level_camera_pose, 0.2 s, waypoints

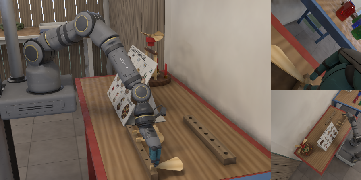R 47 541 843, -1 100 1, 25 1 -97, 3, tips 13 28 104, 14 51 104, 5 36 62. Base. Camera 594, -1 34 94, 100 2 0
R512635461499600501525501403003t500500500i500500500m500500500 B500500500

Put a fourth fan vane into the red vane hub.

R512638460500600501525501403003t500501500m500500501
